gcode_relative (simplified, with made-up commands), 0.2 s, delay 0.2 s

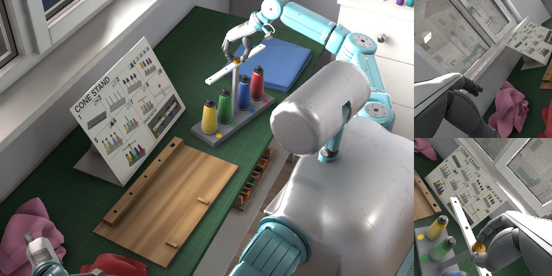R 617 -445 987, 0 0 -100, 92 39 -1, 20, tips 15 31 123, 23 66 125, 6 66 124. L 515 459 996, 34 -14 -93, -88 31 -36, 96, tips 15 12 123, 21 -106 124, 4 -106 125. Base. Camera -173 812 2034, 43 -59 -69, -81 -59 0

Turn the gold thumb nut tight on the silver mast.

T1 G91 G1 X0.1 Y0.5 Z0.2 A0.1 B-0.3 C-21.3 S5.3
T1 M100 (thumb) -0.4 1.5 -0.3
